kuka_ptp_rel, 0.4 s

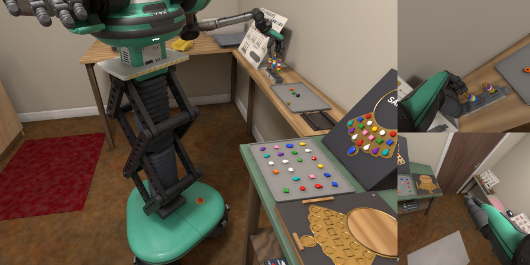R joints 66 111 -33 127 103 -76 25, 342 -377 1263, 0 0 -100, 100 0 0, 30, tips 55 104 74, 27 143 97, 5 153 102, -18 145 97, -40 123 85. L joints -43 20 69 106 44 -62 8, 105 687 919, 0 0 -100, -55 -84 0, 25, tips 15 -27 124, 21 -67 126, 4 -66 126, -13 -67 122, -27 -69 110. Torso joints 352. Base. Camera 799 -507 1334, -62 57 -55, 70 72 -4

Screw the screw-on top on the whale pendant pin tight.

R: GRIP(29.4)
L: PTP_REL {A1 10.95, A2 -0.59, A3 -5.09, A4 3.43, A5 -28.69, A6 -17.06, A7 34.32}
L: GRIP(22.0)
L: SET_thumb({thumb_x 0.0, thumb_y -1.4, thumb_z -0.1})
L: SET_index({index_x 0.0, index_y 3.5, index_z 0.8})
L: SET_middle({middle_x 0.0, middle_y 3.1, middle_z 0.0})
L: SET_ring({ring_x 0.0, ring_y 2.4, ring_z 0.0})
L: SET_little({little_x 0.0, little_y 3.2, little_z 0.0})
